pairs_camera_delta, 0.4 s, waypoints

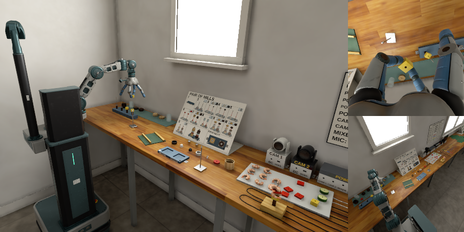R -357 -176 1885, -2 94 33, 22 -32 92, 24, tips 0 -23 158, 107 0 151, 0 20 157, -107 0 151. Base. Camera 1558, 2 -94 -33

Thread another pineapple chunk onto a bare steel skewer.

position x=+0 y=+1 z=+0 grip=-15 thumb thumb_x=+0 thumb_y=+5 thumb_z=-2 index index_x=+0 index_y=+0 index_z=+0 middle middle_x=+0 middle_y=-7 middle_z=-2 ring ring_x=+0 ring_y=+0 ring_z=+0 | base forward=+76 left=+0 turn_left=-0.3
